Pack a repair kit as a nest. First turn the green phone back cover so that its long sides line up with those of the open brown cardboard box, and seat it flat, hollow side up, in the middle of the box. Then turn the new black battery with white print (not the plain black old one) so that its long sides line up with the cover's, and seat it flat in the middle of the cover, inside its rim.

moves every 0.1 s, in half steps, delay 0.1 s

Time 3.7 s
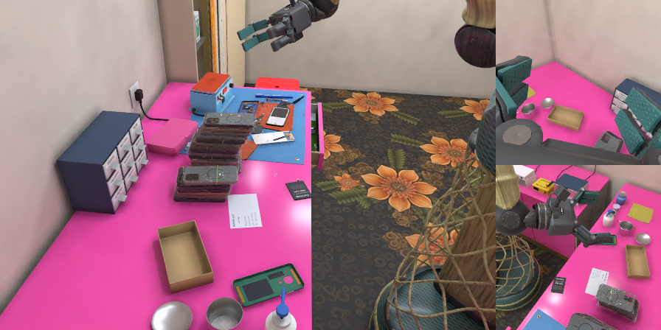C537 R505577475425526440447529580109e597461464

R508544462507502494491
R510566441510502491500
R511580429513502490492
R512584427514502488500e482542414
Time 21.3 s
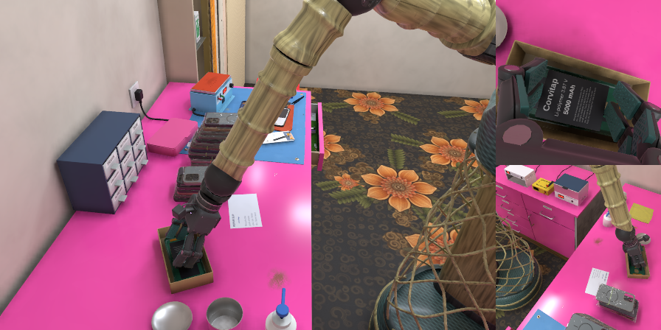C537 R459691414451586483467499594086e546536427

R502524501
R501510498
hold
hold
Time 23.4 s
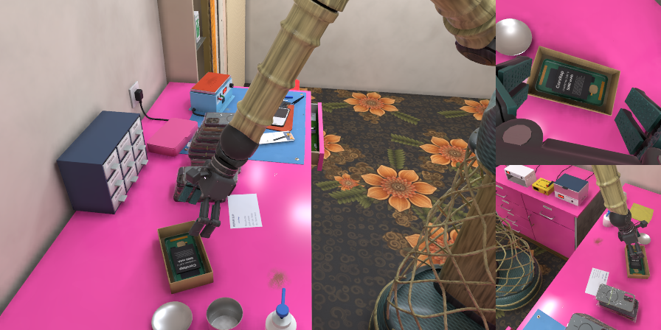C537 R468664417451585483467500594112e556510432

hold
hold
hold
hold
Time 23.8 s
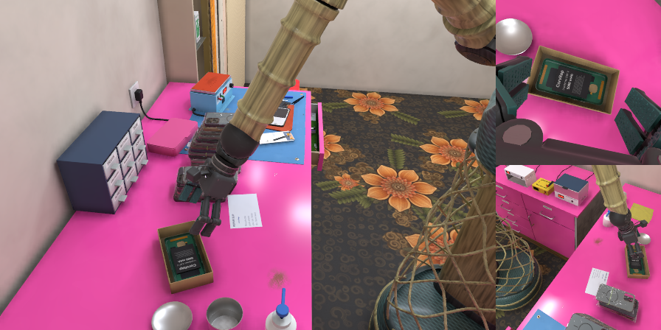C537 R469664418451585483467500594112e556510433

hold
hold
hold
hold
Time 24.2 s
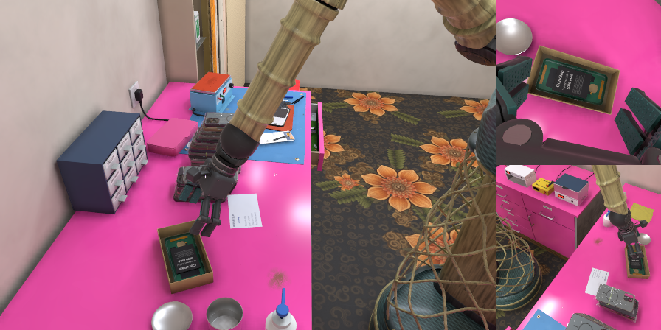C537 R469664418451585483467500594112e556510433

hold
hold
hold
hold
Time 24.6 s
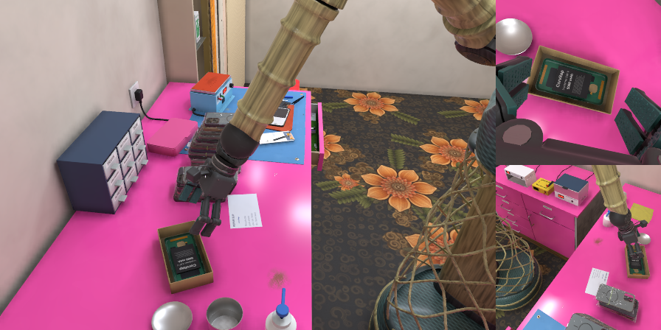C537 R469664418451585483467500594112e556510433

done
